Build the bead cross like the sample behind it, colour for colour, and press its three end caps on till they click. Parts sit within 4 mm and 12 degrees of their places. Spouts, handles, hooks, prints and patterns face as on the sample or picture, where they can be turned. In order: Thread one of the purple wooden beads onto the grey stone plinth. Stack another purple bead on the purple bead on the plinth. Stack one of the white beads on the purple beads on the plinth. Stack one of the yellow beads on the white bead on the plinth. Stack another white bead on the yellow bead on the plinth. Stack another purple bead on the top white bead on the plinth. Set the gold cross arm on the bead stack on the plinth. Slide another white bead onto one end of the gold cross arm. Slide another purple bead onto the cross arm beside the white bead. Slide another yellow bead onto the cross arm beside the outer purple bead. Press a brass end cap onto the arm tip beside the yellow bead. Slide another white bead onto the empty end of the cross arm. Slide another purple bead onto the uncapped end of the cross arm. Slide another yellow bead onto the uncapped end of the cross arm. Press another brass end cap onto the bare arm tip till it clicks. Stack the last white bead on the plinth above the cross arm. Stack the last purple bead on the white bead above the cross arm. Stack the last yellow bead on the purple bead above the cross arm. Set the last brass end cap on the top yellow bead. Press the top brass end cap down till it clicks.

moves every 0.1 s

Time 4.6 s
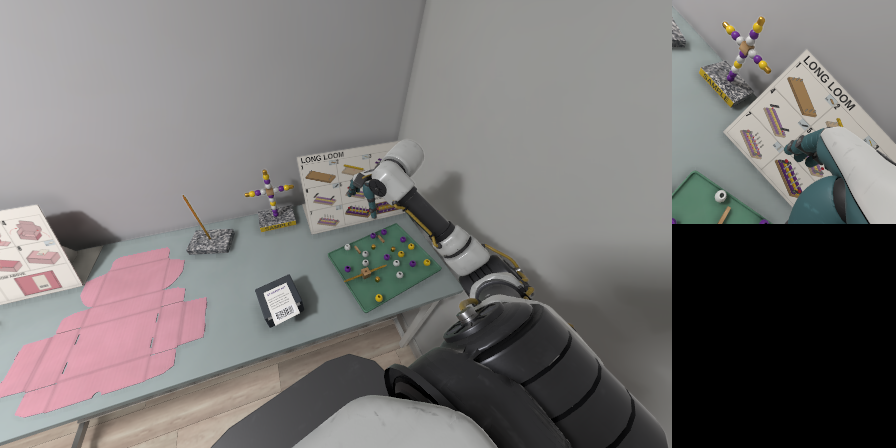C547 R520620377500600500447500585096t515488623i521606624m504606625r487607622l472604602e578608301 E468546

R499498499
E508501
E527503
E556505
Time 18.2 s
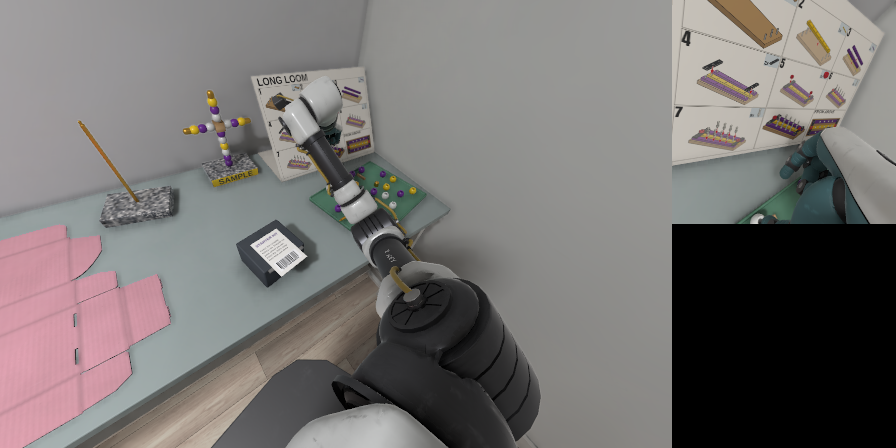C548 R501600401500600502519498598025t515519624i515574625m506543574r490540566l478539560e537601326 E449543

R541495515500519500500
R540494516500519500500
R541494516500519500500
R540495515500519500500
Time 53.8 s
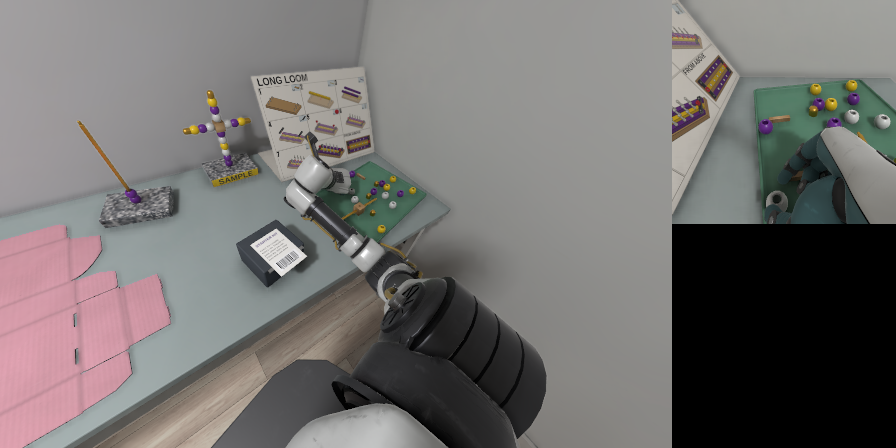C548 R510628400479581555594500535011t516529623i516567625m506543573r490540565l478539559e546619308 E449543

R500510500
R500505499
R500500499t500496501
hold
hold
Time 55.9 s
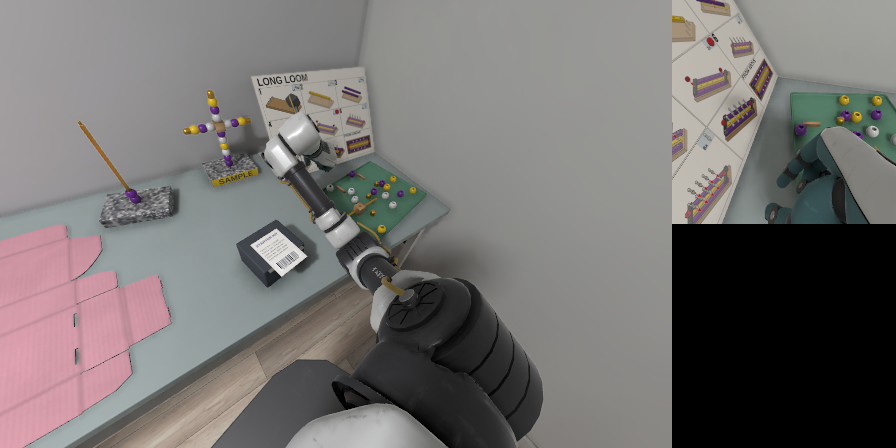C548 R493608401468585541586509549008t515530624i515564625m506543574r490541565l479539559e529613317 E449543

hold
hold
R501498499500500500500
B501505492
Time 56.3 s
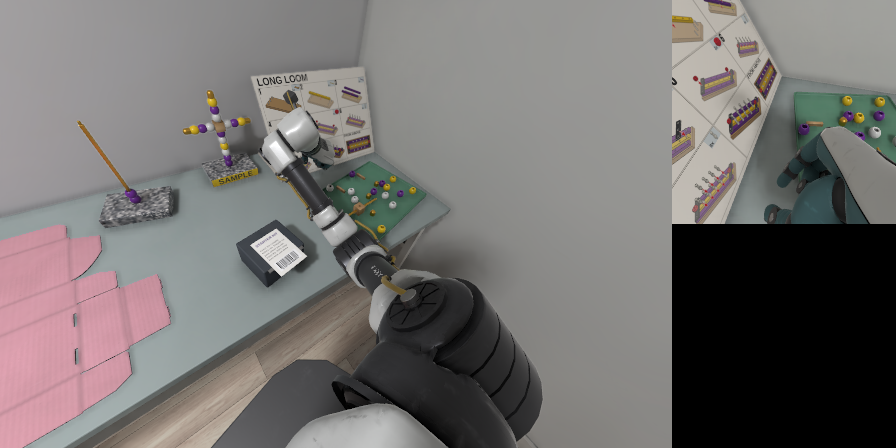C548 R493608401467585540586509550009t515529625i515564625m506543575r490541566l479539559e526612317 E449543

B504515477
B507526459
R497496496 B510535446
B511540440
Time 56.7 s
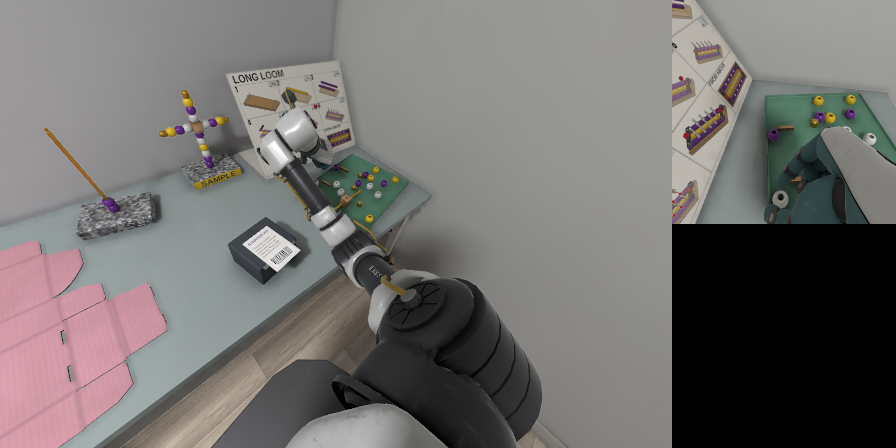C548 R492607401467585540586509550009t515529625i515564625m506543575r490541566l479539559e524612318 E449543

B511539441
B509533449
B506524462
B503511480
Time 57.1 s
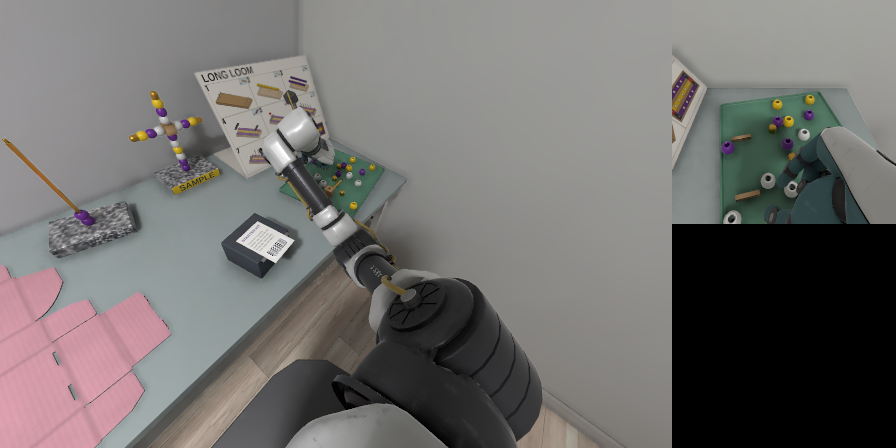C548 R493607402467585540586509550009t515529625i515564625m506543575r490541566l479539559e528612318 E449543

hold
hold
hold
hold
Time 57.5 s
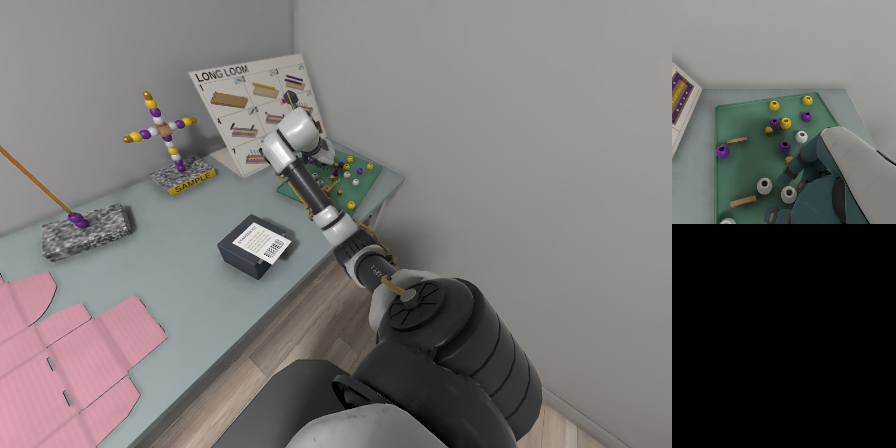C549 R493608401467586540586509550009t515529625i515564625m506543575r490541566l479539559e526612317 E449543

hold
hold
hold
hold
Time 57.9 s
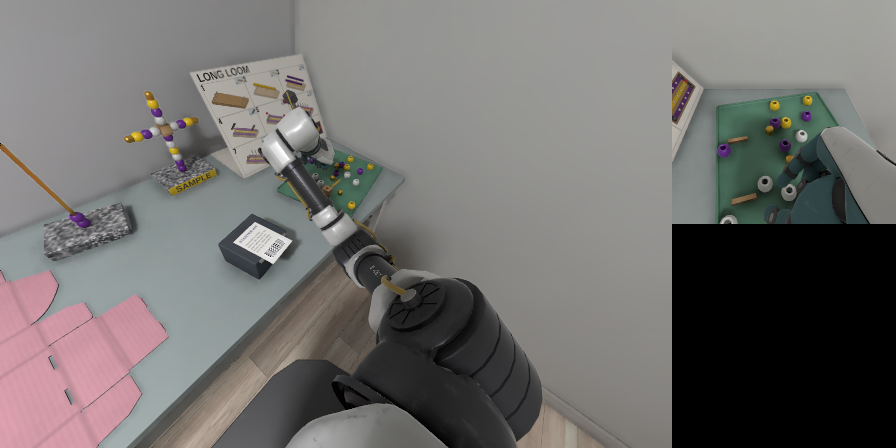C548 R493608401467585540586509550009t515529625i515564625m506543575r490541566l479539559e526612317 E449543

R508501500501504500500t500492500i500508500
R517504502501508499500i500509500
R527506504502512498500
R535507506503516498500
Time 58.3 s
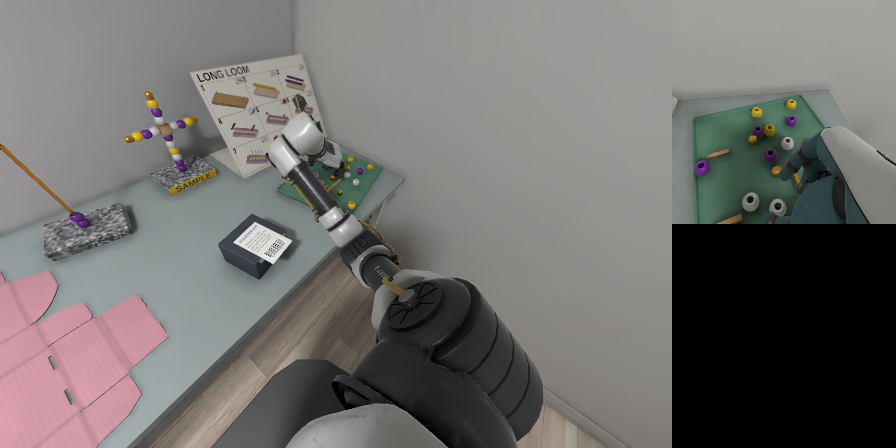C548 R502610403475585546592507538021t515522625i515572625m506543575r490541566l479539559e530612317 E449543

R539509506503518498500
R540510507503519498500
R539511507503519498500
R539513507503519498500
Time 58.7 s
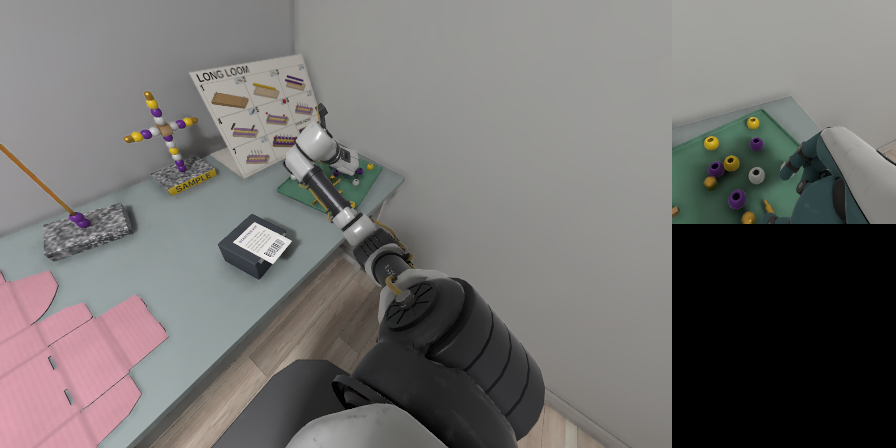C548 R519616407491583555599503511022t515521625i515573625m506543575r490541566l479539559e538611318 E449543

R537515507503518498500
R534518506503518498500
R526522504503515498500
R516524502502510498500
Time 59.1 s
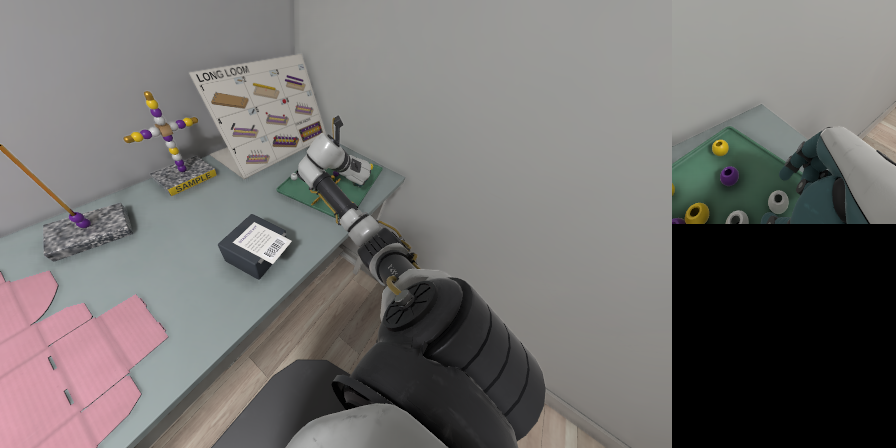C548 R533625410507581558599501487022t515521625i515573625m506543575r490541566l479539559e541610318 E449543

R508523500
R502518499
R500510498
hold
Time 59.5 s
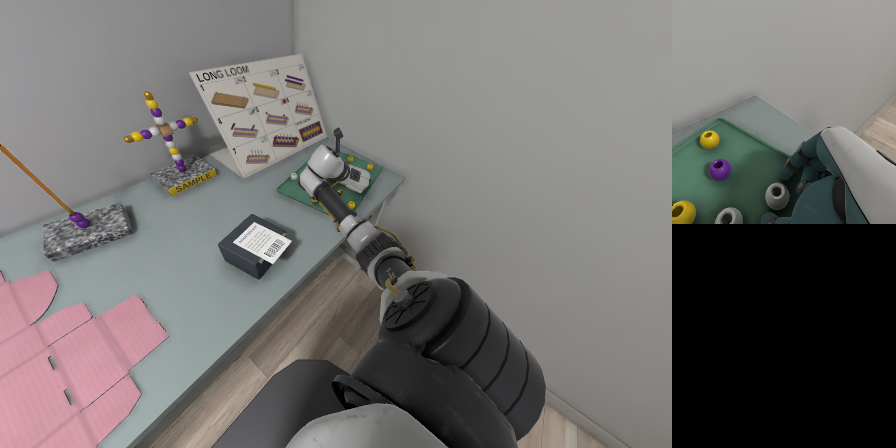C548 R534632410509581558599500485022t515521625i515573625m506543575r490541566l479539559e540612316 E449543

hold
hold
R500497500t500506500i500495500
hold
Rt500506500i500495500
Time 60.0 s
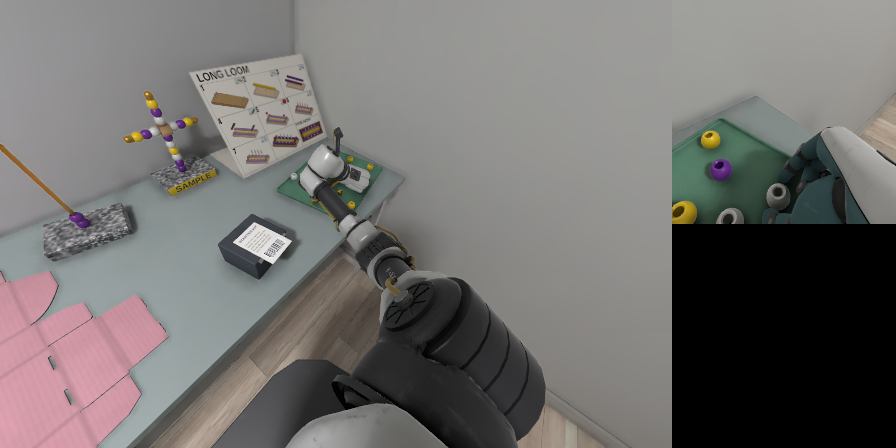C548 R534632411509581558599500485015t515526625i515569625m506543574r490541566l479539559e540612317 E449543

R500498499t500504500i500495500
Rt500508498i501492498m500500499
Rt500502500i500497500m500501500
Rt500508498i501492498m500500498r500500499l500500499
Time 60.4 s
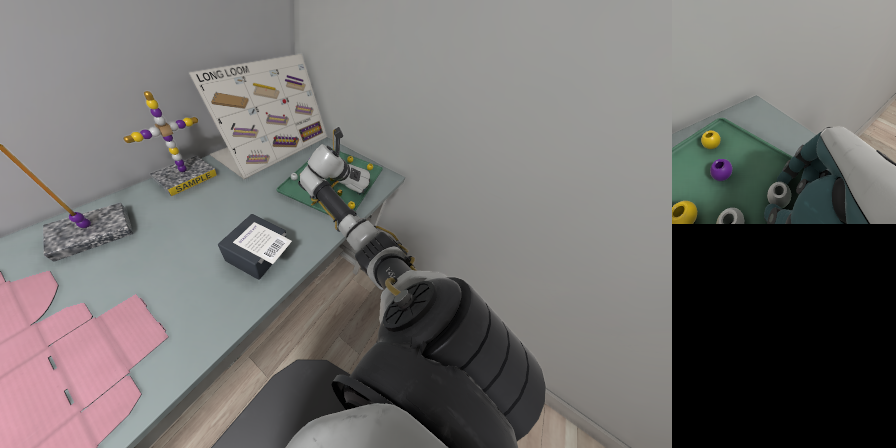C548 R534632411509581558599500485010t515530624i516565625m506543574r490541566l479539559e540612317 E449543

R500496499t501514496i502486496m500500497r500500497l500500497
R499486498t501516495i502484495
R497474496500499500500t501512496i501488496m500500497r500500497
R486465492500493500500t501511497i501489497m500500497r500500497l501501498
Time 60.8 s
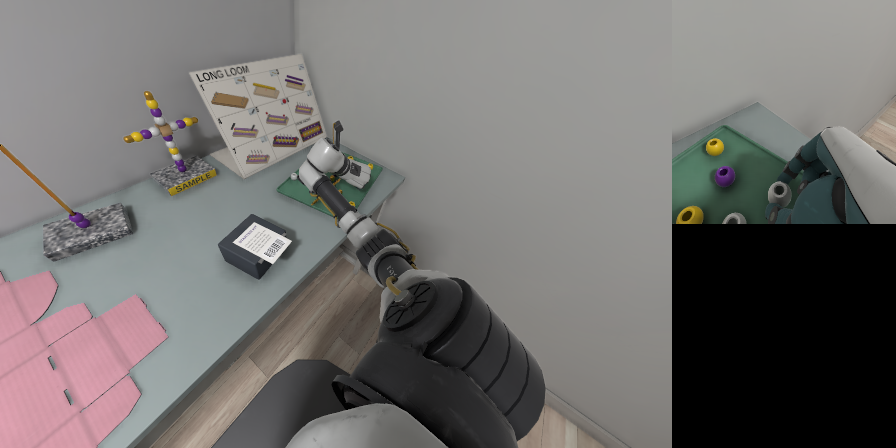C548 R533625410508581558599500487008t515531624i515564625m507544570r491541562l479539557e540611318 E449543

R474462488500487500500t501509498i501490498m500500497l501501498
R465463485500483500500t501508498i501491498m500500497r499500497l501501498
R460465485500481500500t501507498i501492498m500500497l500500498
R457467485500481500500t501505499i501495498m500500497r500501497l500500498
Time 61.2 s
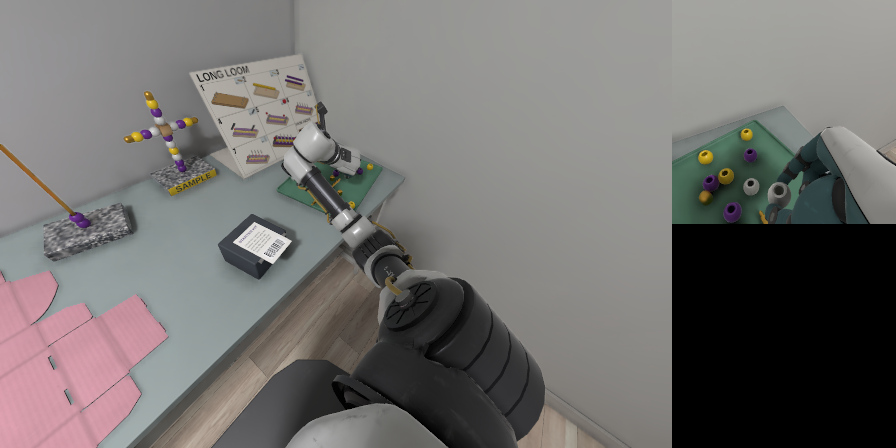C548 R516610404493581558599500513009t515530624i515564625m507544567r490540559l479540554e538611318 E449543

R456469485500481500500t501504499i501496499m500501498r500501498l500501498
R455471485500481500500t501503499i501498499m500501500r500501500l500501500
R454473485500480500500t500504499i500496499m500500502r500500502l500500501
R453474485501480501500t500505499i500495499
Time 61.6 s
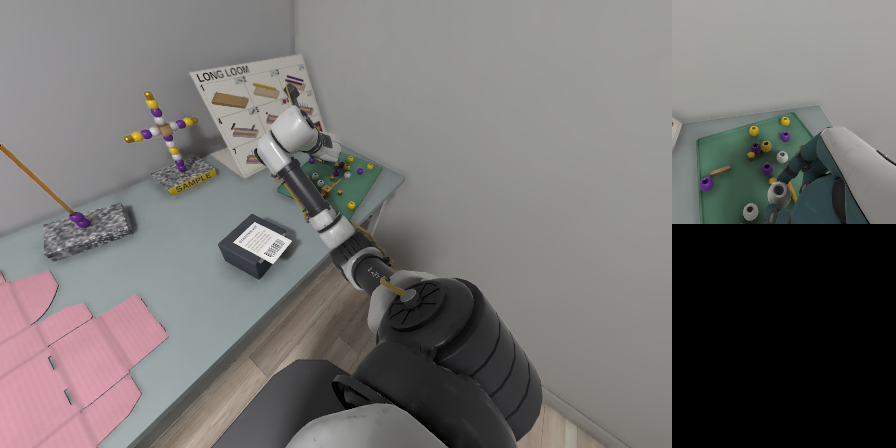C548 R499600399478581554593500537010t515530624i515565625m507544566r490541559l478541553e525613316 E449543

R453475485501481501500t501508498i501491498m499500500r500501500
R452476485500481500500t501511497i502489497m500501498r500501498l500501499
R452477484500481500500t501510498m500500497l500501498
R452479484500480500500t501508498i501491498m500500497r499501498
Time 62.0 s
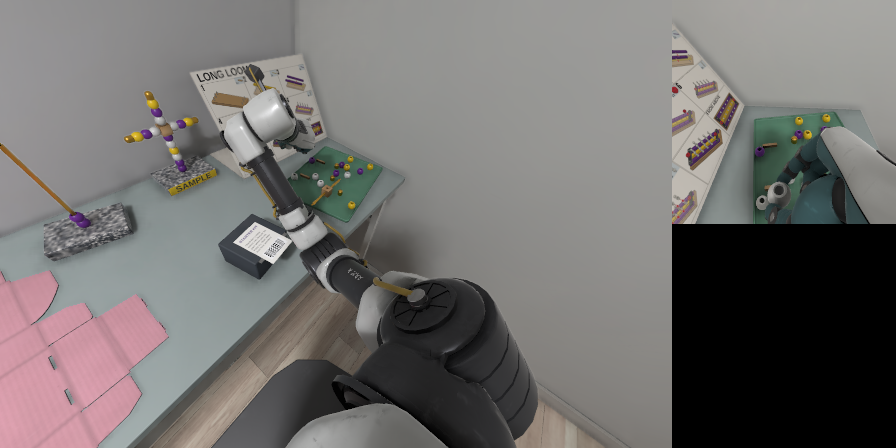C548 R475589392462581545576500565009t515530624i516564625m507544565r490542558l478541552e508612313 E449543

R451479484500480500500i501492498m500500498r499501498l500500498
R451480485500481501500t501507498i501493498
R450481484500481501500t501505499i501495499l501500500
R451482484501481500500t500504499i500496499m500500502r500500501l501500501
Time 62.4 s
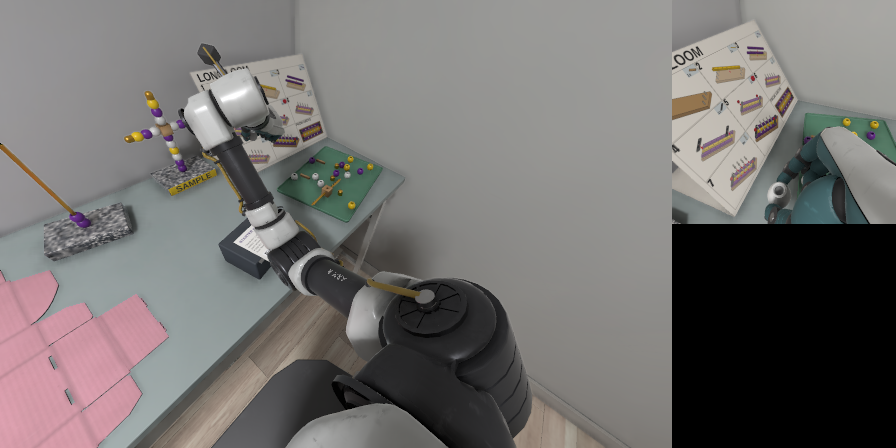C548 R456583386452581533557500582009t515530624i516564625m507545563r490543556l478541551e493607309 E449543

R450482483501480500500m500500503r500499502l501499502
R450483483500480501500t500503499i500497499m500499504r500499503l501499502
R449484483500481501500r500499503l500499502
R450485482500481500500t501502500m500500503l500500502
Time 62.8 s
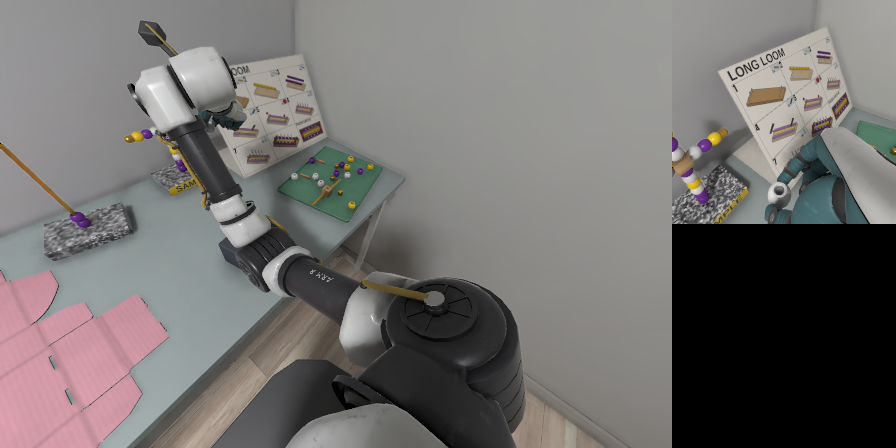C548 R430575377444581516528500596009t515530624i515565625m507543567r490542560l478540554e480600304 E449543

R450486481500481500500t501505499i501494499
R450486481500481501500t501509498i501490498m500501499r500500499l501500499
R449487481500481501500t501510498m500500497r500501497l501501498
R450487480500480501500t500509498i501492498
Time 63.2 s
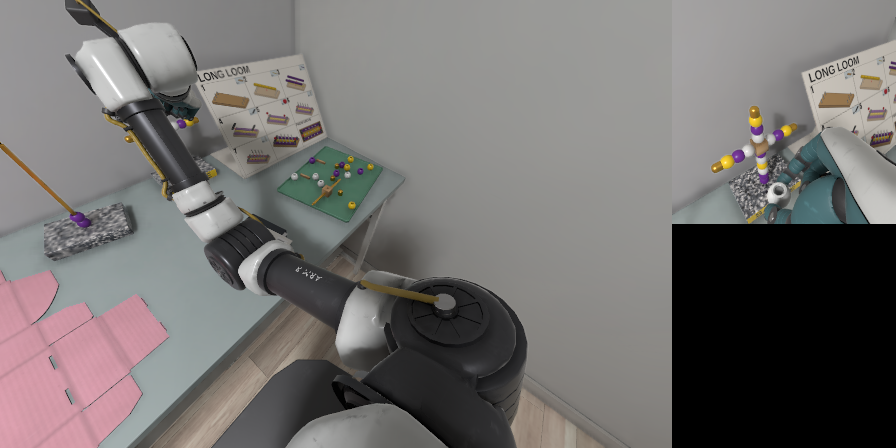C548 R408570369441581499499500600009t516530624i515564625m507544566r490542558l479541553e471591300 E449543

R450488479500481501500t500506499i501494499m500500497l500501498
R451490478500481501500t500504499i501496499m500500499l501500500
R451491476501481500500t500503499i500497499m500500501r500499501l500499501
R451492474501481500500t500502499i500497499m500500503r500499503l500499503
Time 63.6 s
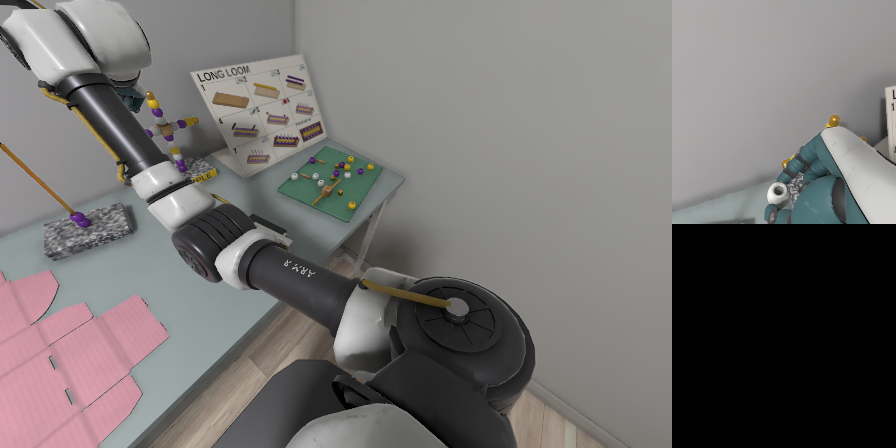C548 R387567359444581483470500595010t515530624i515565625m507544565r490542558l478541553e464580298 E449543

R452493473500481501500i500498499m500500504r500499504l500499503
R455495472500482501500t500502500m500500504l501499503
R459497471500483501500m499500504r500499502
R469498476500487501500t501506499i501493499m499500502
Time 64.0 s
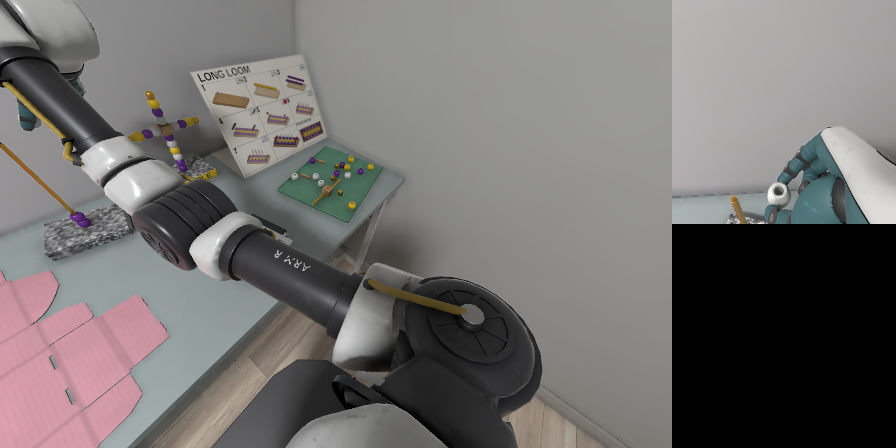C548 R370565348450581469448500586010t515529624i515565625m507544569r490541562l479540556e460567295 E449543

R479498482500491500500t501509498i501492498m500500498r500500498l500501498
R491499491500496500500t501508498
Rt501505499i501495499m500500497
Rt500504499i500496499r500501499
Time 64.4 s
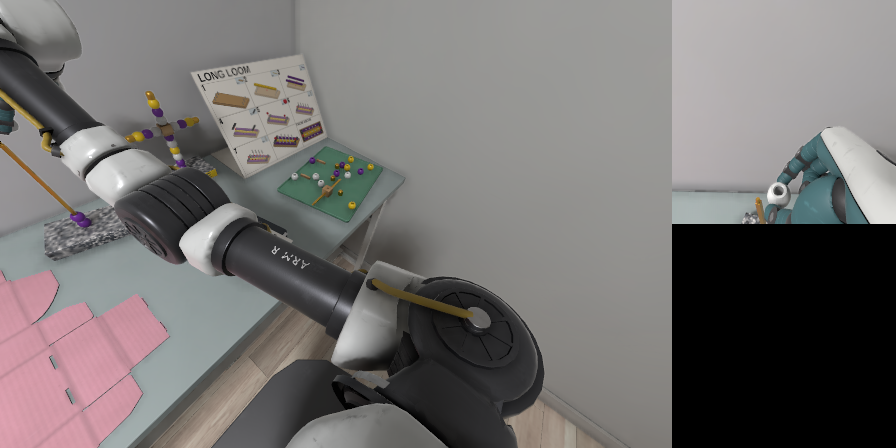C548 R364565343453581465441500581009t515530624i515564625m507544567r490541560l478540554e458562294 E449543

Rt500503499i500497499m499500500
Rt500502499i500497499m500500502r500500501l501500501
Ri500498500m500500503r500499502l501499502
R497499495t500504500i500497500m500500503r500499503
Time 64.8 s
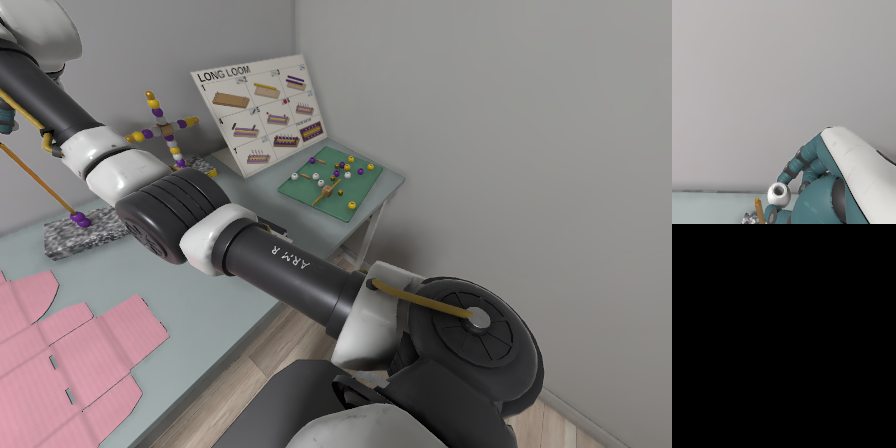C548 R364566344452581465441500581010t515529624i515565625m506543569r490541561l479540555e458562294 E449543

R491501490t501507499i501493499m500500501r500500501
R487503487i501493498m500500498r500501499l500501499
R489506488t500505499
R493508492t500504499i501495499m500500499r500500499
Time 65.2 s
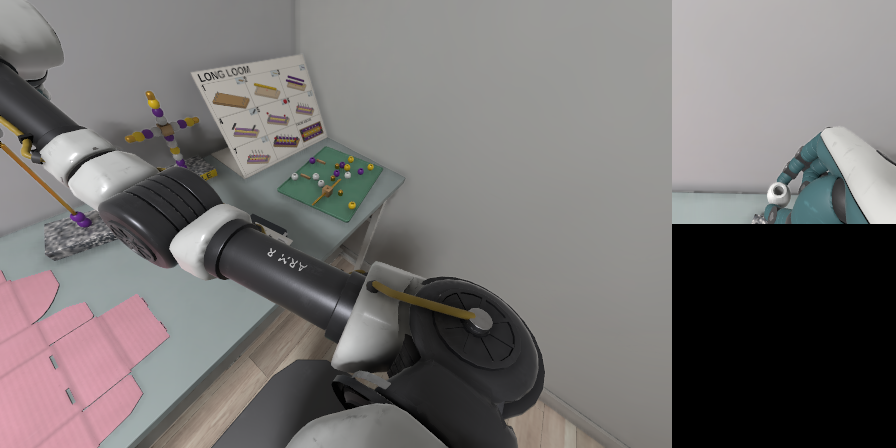C548 R359568339452581465441500581009t515530625i515564625m506544568r490542561l479540555e457560292 E449543

R498510496t500503499i500497499m500500501
R500514498m500500502r500499501l500499501
R501520498t500503499i500497499m500500502r500499502l500499502
R501527498t500502500i500498500m500500502
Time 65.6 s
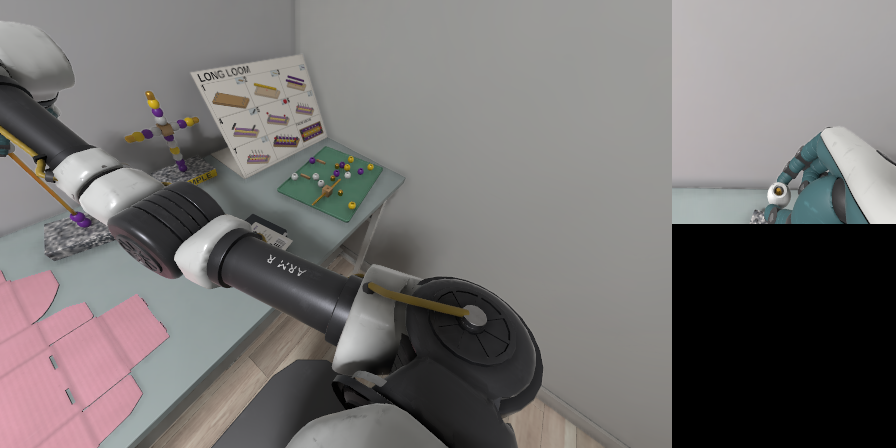C548 R359576339452581465441500581009t515530624i515565625m506543570r490541562l478540556e457565291 E449543

R501534498m500500502r500500502l501500502
R500539498m500500502
R500540498
R501540498r500500501
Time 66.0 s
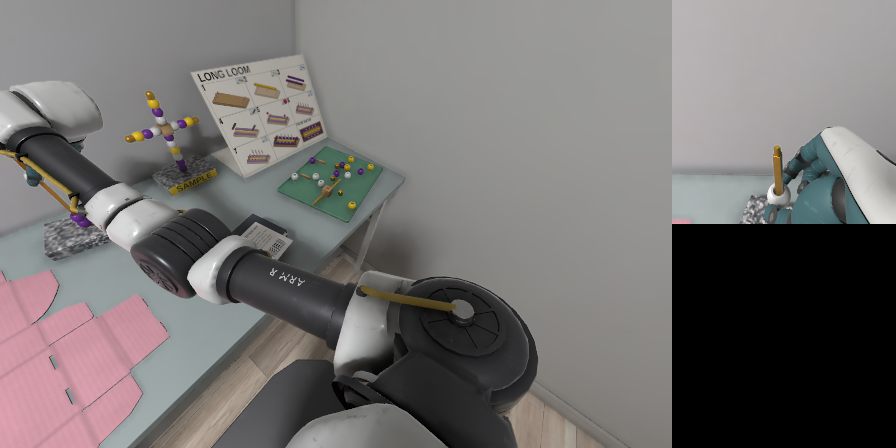C548 R359591339452581465441500581010t515529625i515565626m507543571r490541563l479540558e458575289 E449543

R501540498m500500501
R501539498l500500501
R501537499
R501531499
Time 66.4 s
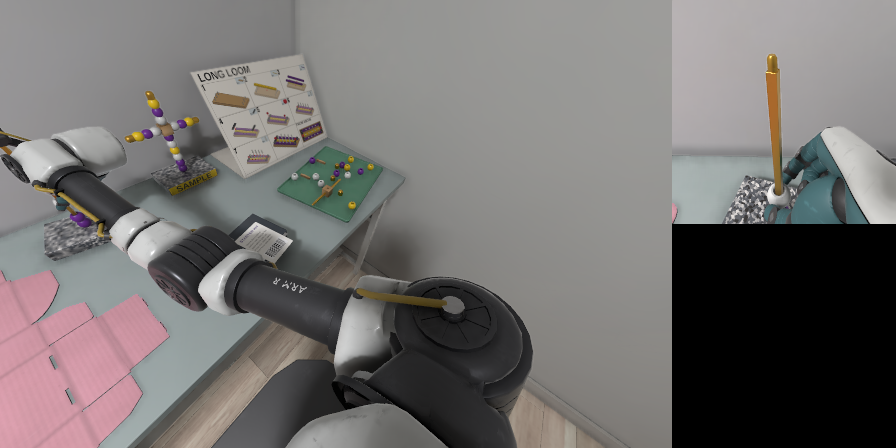C548 R359610339452581465441500581010t515529625i515565626m507543572r490541564l479540558e460583288 E449543

R501521498r500500501
R501512498m500500501
hold
hold
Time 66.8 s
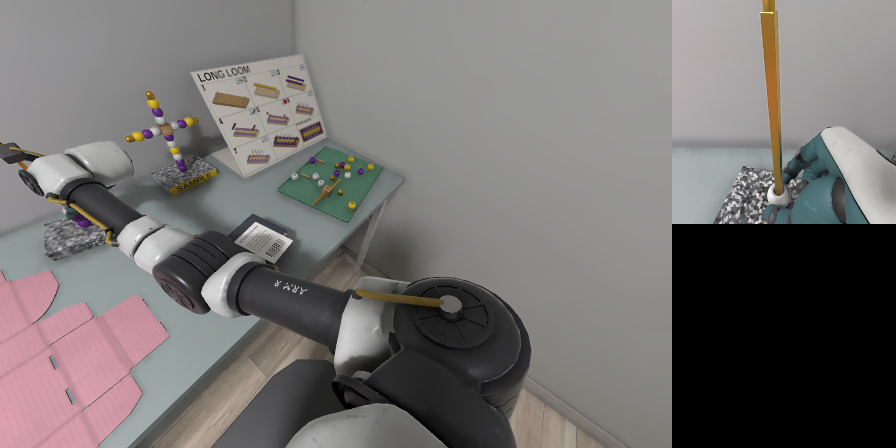C548 R359615339452581465441500581010t515529625i515565626m507543573r490541565l479540559e461585288 E449543

hold
hold
E502500
E517498
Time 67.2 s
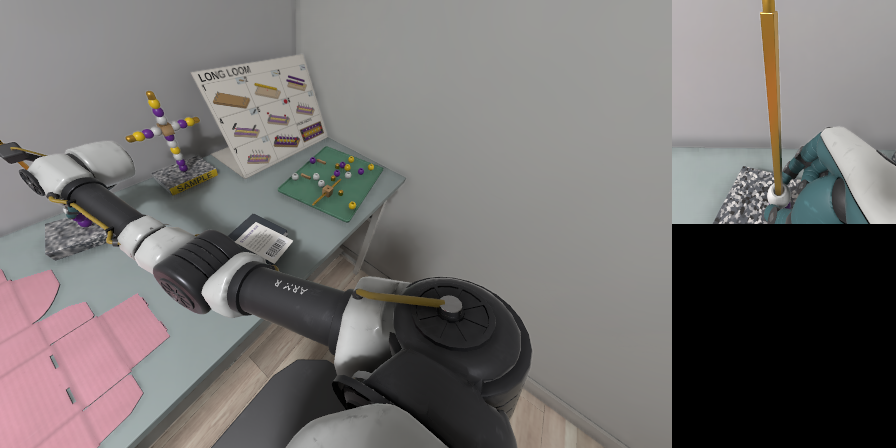C548 R359615340452581466442500581010t515529625i515565626m507543573r490541565l479540559e461585288 E449543

E541495
E560493
E559494
E540496
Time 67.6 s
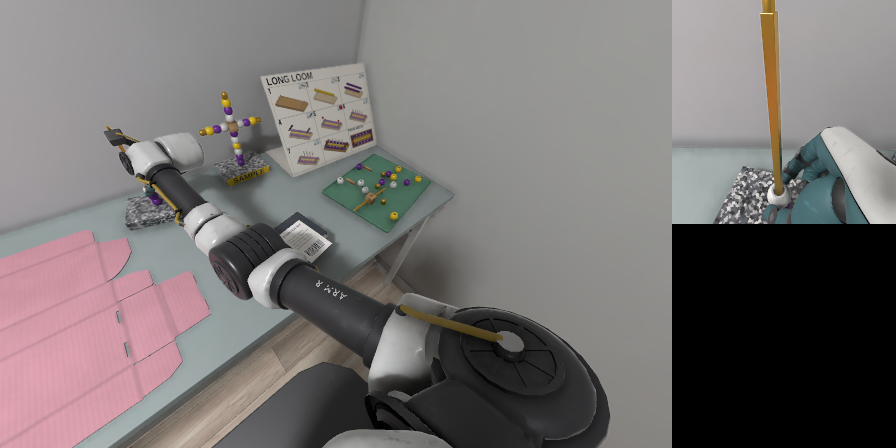C548 R385615365446581476459500591010t515529625i515565626m507543573r490541565l479540559e474585294 E461542

hold
hold
hold
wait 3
Rt500501500i500499500
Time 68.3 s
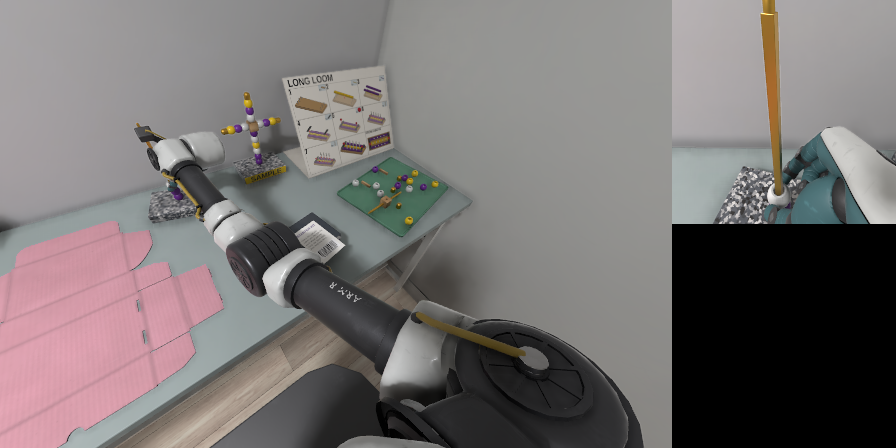C548 R395615373445581479465500594010t515529625i515565626m507543573r490541565l479540559e479585296 E465541

hold
Rt500498500i500501500
Rt500496500i500504500
Rt500493500i500507500
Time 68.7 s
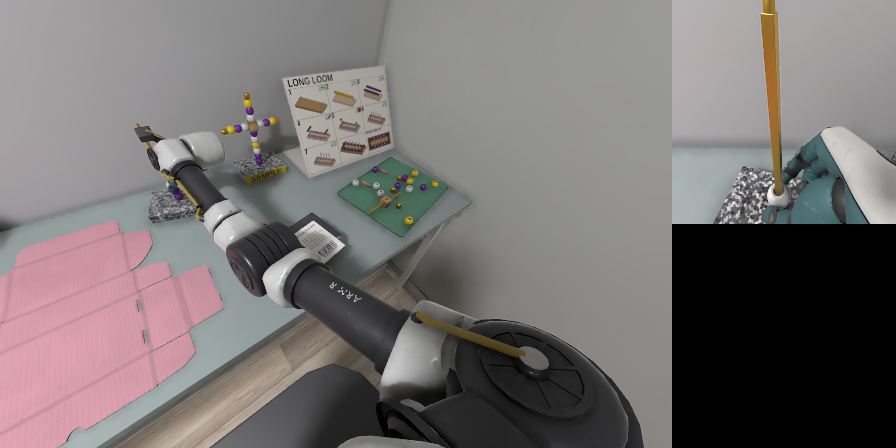C548 R395615373445581479465500594012t515528625i515567626m507543573r490541565l479540559e479585296 E465541

Rt500492500i500507500
Rt500495499m500500501r500500501l500500501
hold
Ri500500499
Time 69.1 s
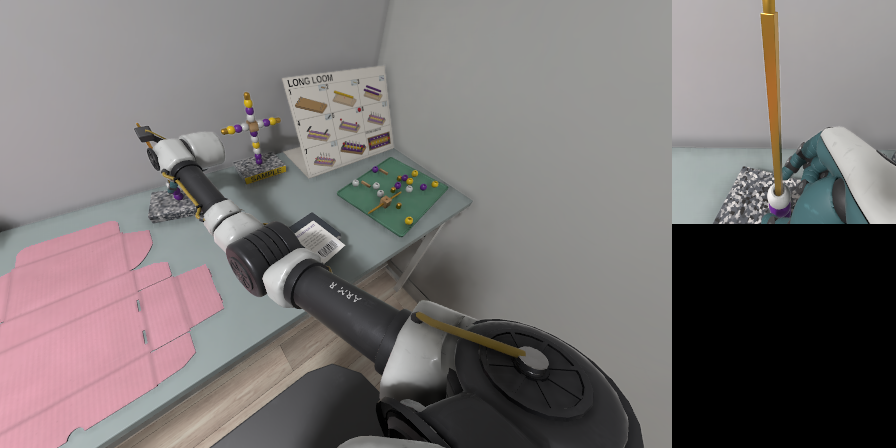C548 R395615373445581479465500594022t515521625i515573626m507543574r490541565l479540559e479585296 E465541

hold
R503497499
R511494503
R522491507
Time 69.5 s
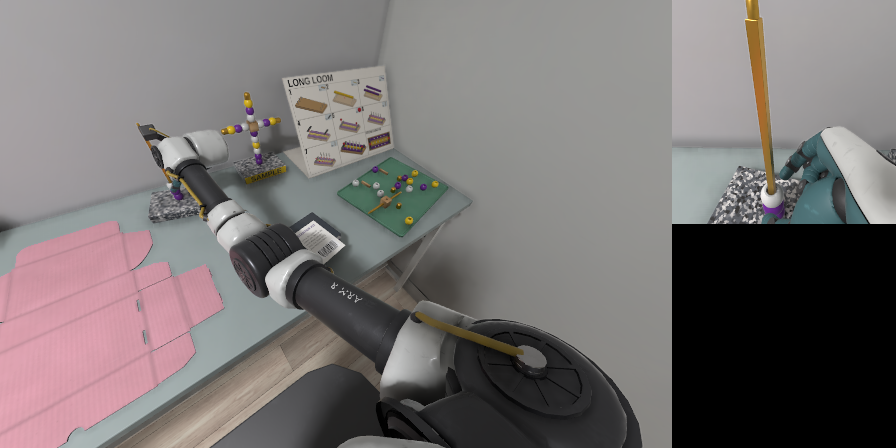C548 R398614374445581479465500594022t515521624i515573625m507543574r490541566l479540560e480586296 E465541

R533488513498504500500
R540487516496508499500
R545486519494511498500
R547488519493513498500
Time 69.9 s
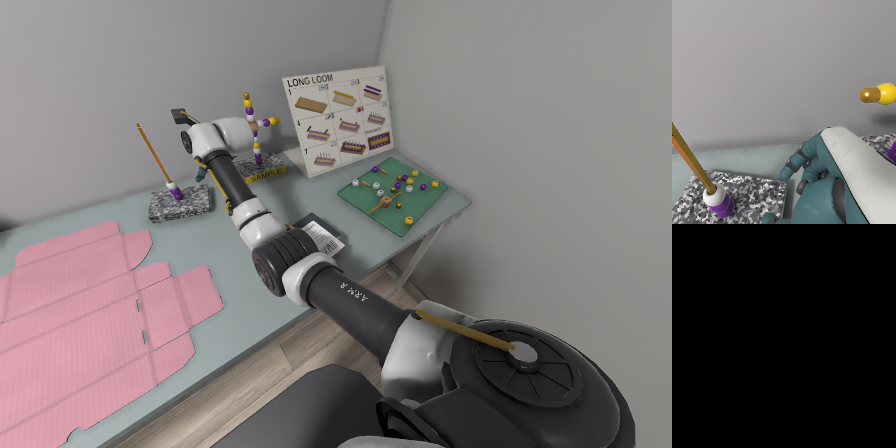C548 R415609382443580481478507597022t515521624i515573625m507543574r490541566l479540560e487592299 E465541

R549489519493514498500
R549492516493514498500
R550492515494515498500
R551494514495515498500
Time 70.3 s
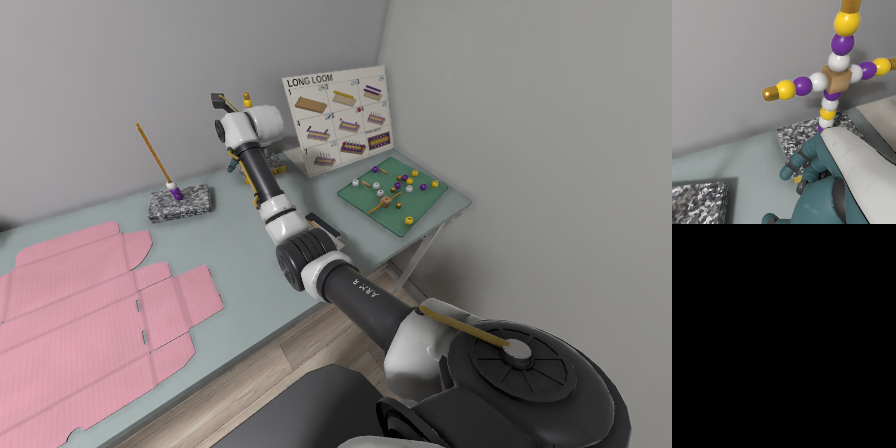C549 R437607390442580487500517599022t515521624i515573625m507543574r490541566l479540560e495597304 E465541

R552494513495514498500
R551496511495514498500
R552497511496515498500
R551497510496514498500
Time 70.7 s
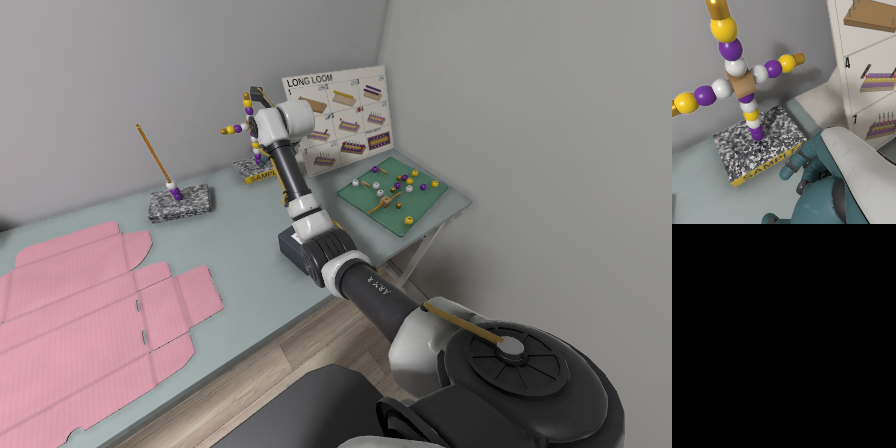C549 R460606395441581494522523595022t515521624i515573625m507543574r490541566l479540560e506601308 E465541

R552498509496514497500
R552499508497514497500
R552500507498514498500
R552499507498514498500
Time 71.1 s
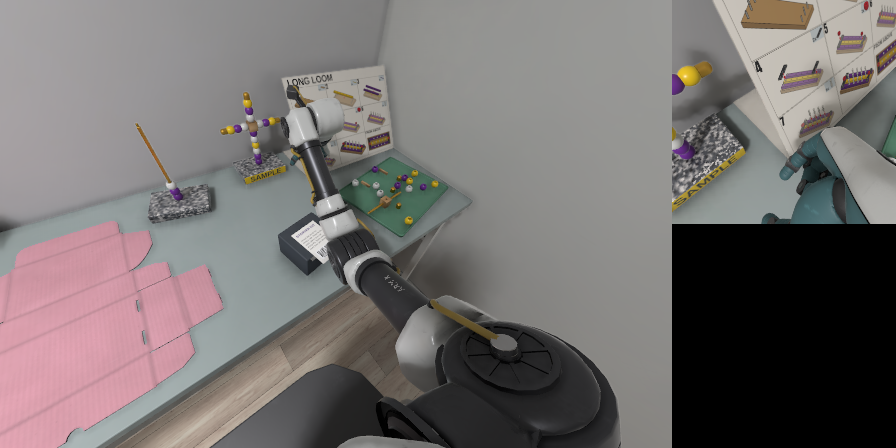C549 R480606399443582502540526588022t515521624i515573625m507543574r490541566l479540560e518604311 E465541

R552500506498514498500
R552501506499514497500
R551502505499514497500
R552502505500514497500
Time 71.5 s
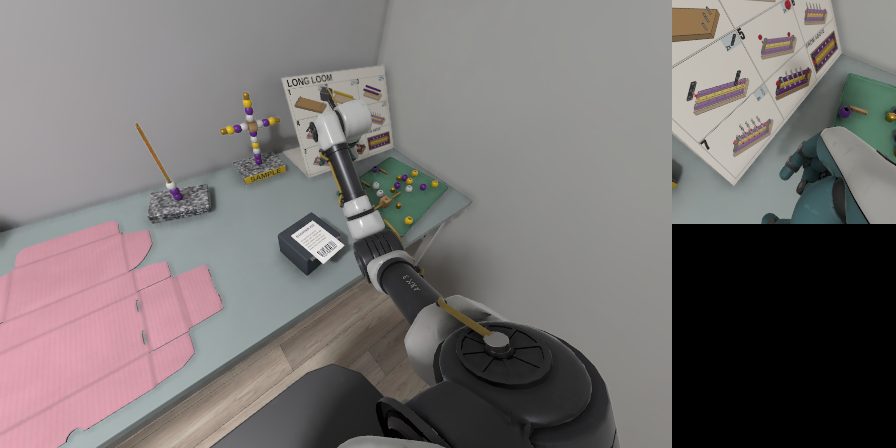C549 R505607403448585513561526575022t515521624i515573625m507543574r490541566l479540560e532605313 E465541

R552502505500514498500
R552503505501514498500
R551503504501513497500
R551504504501513497500
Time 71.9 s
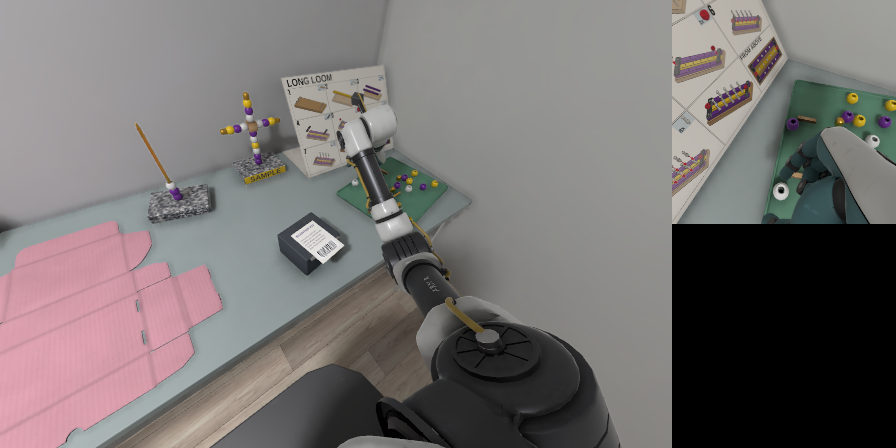C549 R528610407455586524576523561022t515521624i515573625m507543574r490541566l479540560e548605312 E465541

R552504504502513497500
R551505503502513497500
R551505503503513497500
R551506503503513496500
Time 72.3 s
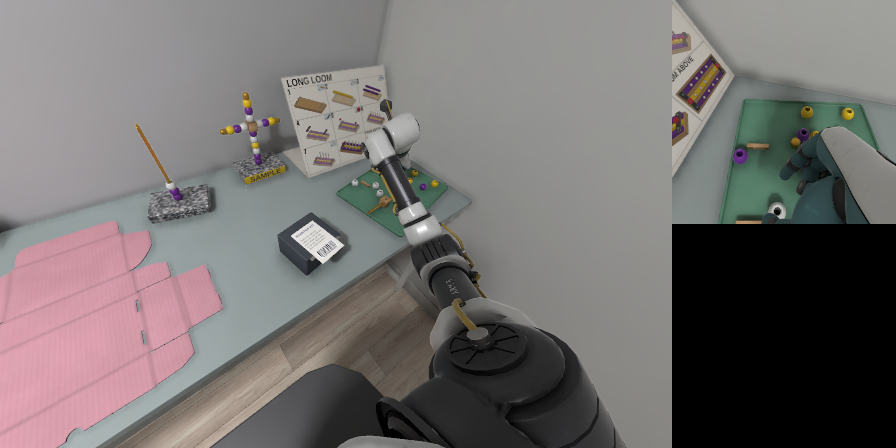C549 R551613409464587535587517546022t515521624i515573625m507543574r490541566l479540560e563603310 E465541

R551507503504512496500
R552507504504512496500
R552507504505512497500
R551508504505511497500
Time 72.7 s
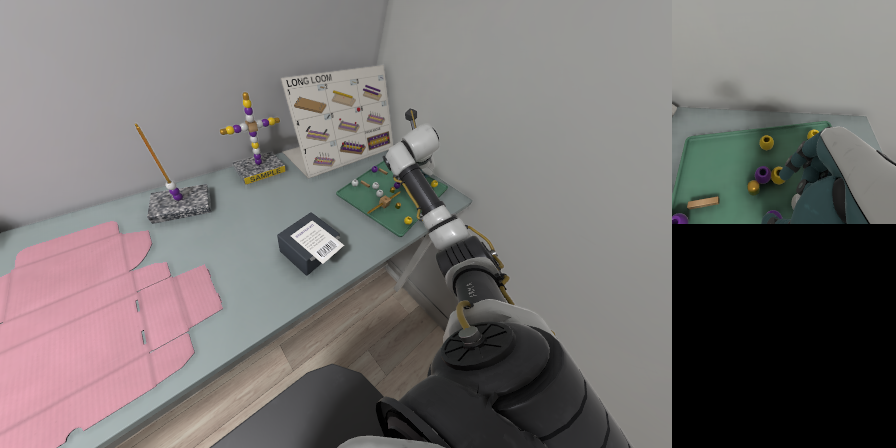C549 R574617412476586545595510531022t515521624i515573625m507543574r490541566l479540560e576599306 E465541

R550509503505511496500
R550510504505511496500
R549511505506510496500
R546513504506509496500
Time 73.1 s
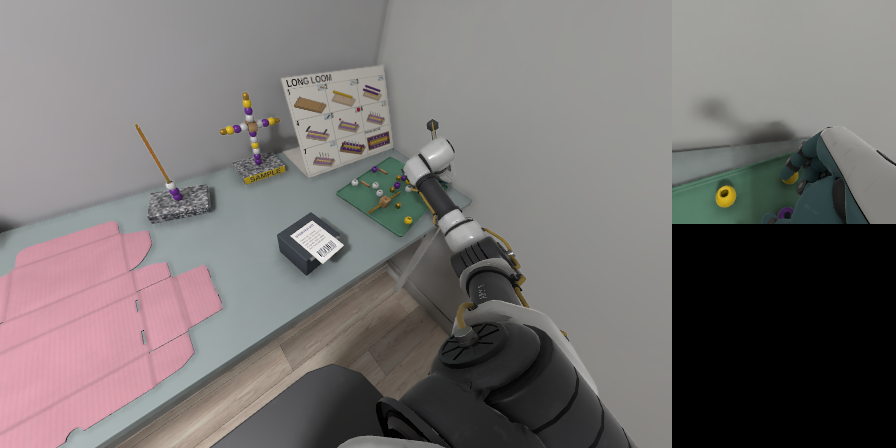C549 R593622415487584553598504518022t515521624i515573625m507543574r490541566l479540560e582597304 E465541

R537515503505508496500
R524517501504505498500
R510519500502502499500
R502517498
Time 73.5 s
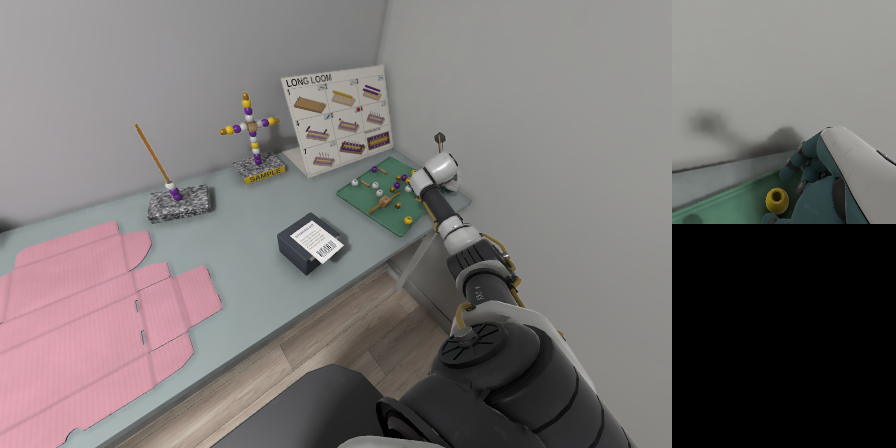C549 R605631416494581558599500510022t515521624i515573625m507543574r490541566l479540560e581598304 E465541

R499508498
hold
hold
R499497499t500504500i500496500
hold
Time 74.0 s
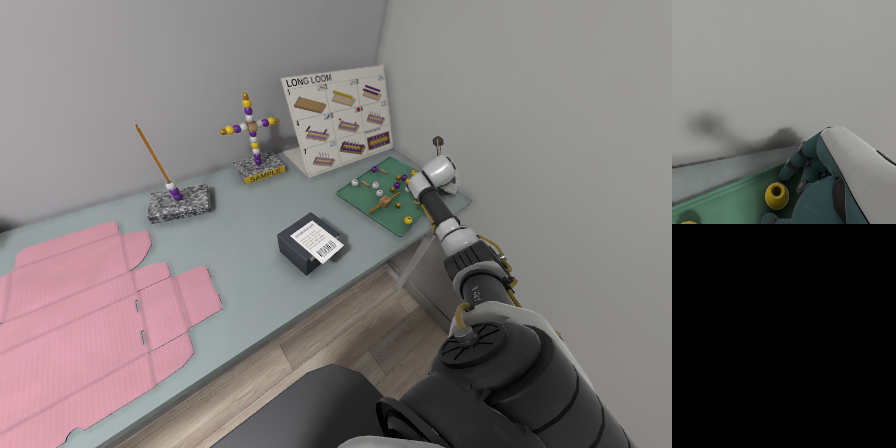C549 R605632416494581558599500510021t515521624i515572625m507543574r490541566l479540560e579600304 E465541

hold
Rt500503500i500496500
R500497499t500503500i500496500
hold
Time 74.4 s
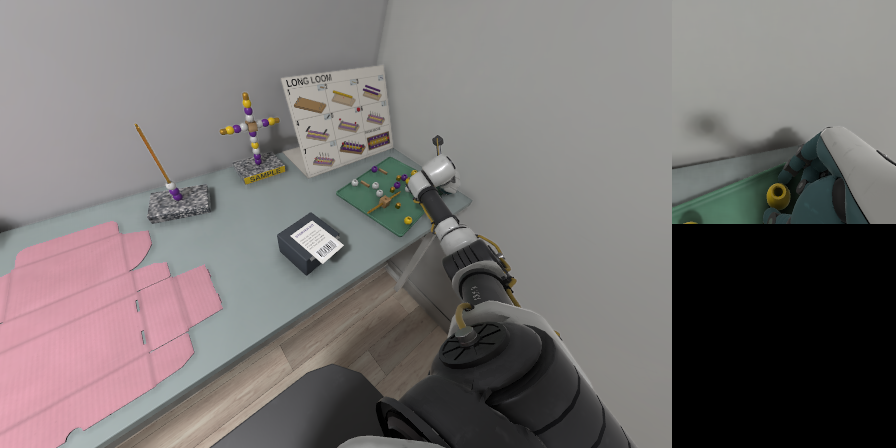C549 R605632417494581558599500510014t515526624i515567625m507543574r490541566l479540560e579599304 E465541

Rt500503500i500497500
R499496498i500497500
R499487497t501513497i502487497m500500498r500500498l500500498
R496476496t500504499i500496499m499500500r500499500l500499500
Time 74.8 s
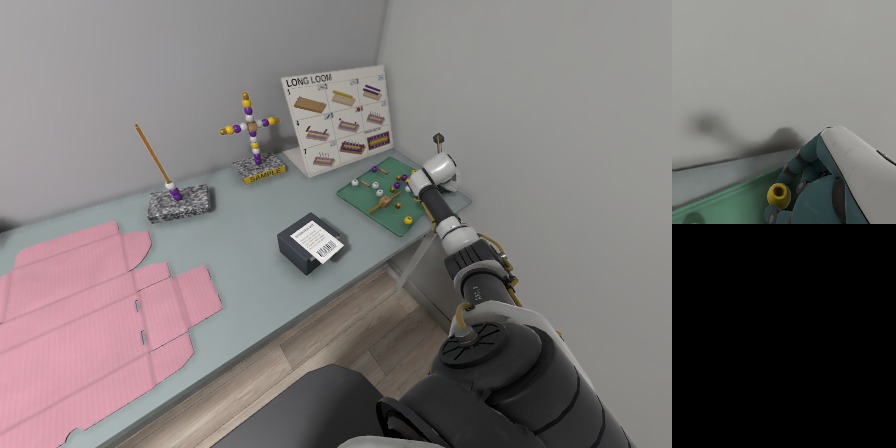C549 R605629416494581558599500510009t515529624i516563625m507543573r490541565l479540559e580599304 E465541

R483470493500495500500t501512497i502488497m500500498r500500498l500500498
R467470491500490500500t502518494i503482493m500500497r500500497l501500497
R456472489500488500500t501516495i502484494l501501497
R452476489500487500500t501515496i501486495m500500497r500500497l501501498
